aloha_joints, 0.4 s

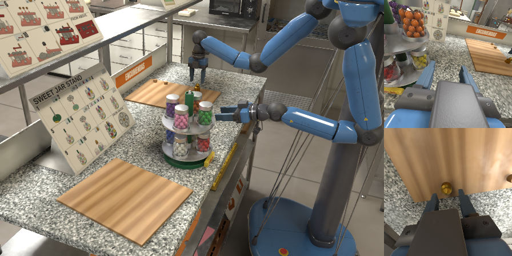R joints 16 31 79 0 -110 -92, 588 -365 920, 0 0 -100, 97 -25 0, 50. L joints -15 -31 129 0 -23 0, 449 114 978, 93 -26 -26, -27 -96 0, 61. Torso joints 695. Base. Camera 459 1378 1623, 7 -87 -50, -99 -11 4
[-0.269, -0.533, 2.245, -0.001, -0.399, -0.003, 0.65, 0.285, 0.543, 1.386, 0.000, -1.928, -1.605, 0.53, 0.695, 0.000, 0.000, 0.000]

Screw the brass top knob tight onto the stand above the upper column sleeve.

[-0.269, -0.533, 2.245, -0.002, -0.399, -0.003, 0.65, 0.278, 0.514, 1.347, 0.001, -1.861, -1.597, 0.53, 0.695, 0.000, 0.000, 0.000]
